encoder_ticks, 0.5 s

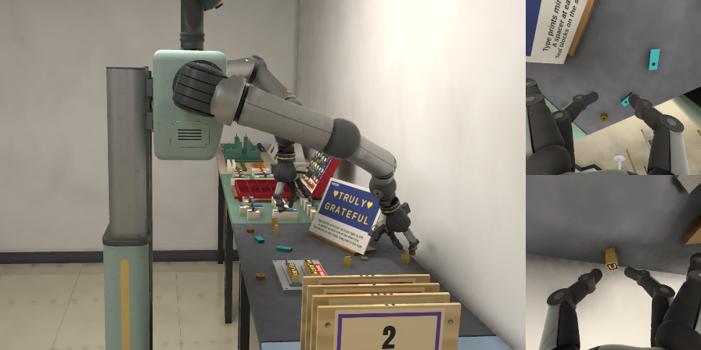R joints 72 3 -101 56 -41 -18 22, 693 73 48, 43 25 -87, -43 90 5, 33, tips 0 -26 145, 23 102 129, 0 24 146, -23 103 129. L joints 105 60 -128 133 -68 -14 -150, 362 298 127, 3 4 -100, -62 -79 -5, 44, tips 0 32 145, 23 -103 129, 0 -30 147, -23 -102 129. Torso joints 811. Base. Camera 52 -1687 611, 11 98 -19, 99 -11 2
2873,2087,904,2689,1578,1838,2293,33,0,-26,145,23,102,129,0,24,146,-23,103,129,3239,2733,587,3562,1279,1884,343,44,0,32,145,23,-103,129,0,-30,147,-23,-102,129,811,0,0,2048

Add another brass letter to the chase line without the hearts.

2852,2072,894,2651,1604,1847,2273,15,0,-17,145,23,102,129,0,15,146,-23,103,129,3239,2733,587,3562,1279,1884,344,45,0,32,145,23,-102,129,0,-30,147,-23,-102,129,811,0,0,2048
